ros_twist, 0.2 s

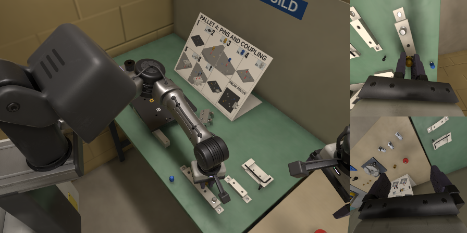R 624 -56 345, 0 0 -100, 0 100 0, 94. L 451 140 81, 1 0 -100, -100 9 -1, 16. Base. Camera 258 -191 847, 17 62 -77, 96 -27 0

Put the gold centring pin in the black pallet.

right_twist: {linear: {x: 0.000, y: 0.000, z: 0.000}, angular: {x: 0.00, y: 0.00, z: 0.00}}
right_gripper: {position: 0.094}
left_twist: {linear: {x: -0.040, y: 0.166, z: 0.079}, angular: {x: 0.00, y: 0.01, z: 0.50}}
left_gripper: {position: 0.000}
cmd_vel: {linear: {x: 0.000, y: 0.000}, angular: {z: 0.00}}
